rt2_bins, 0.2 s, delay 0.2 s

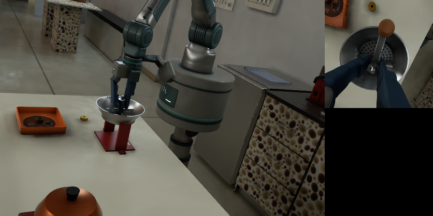R 517 264 148, 0 0 -100, -100 5 0, 23. Camera 1035 1235 580, -54 -77 -35, -84 49 22

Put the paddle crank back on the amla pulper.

0 128 128 128 128 128 128 147
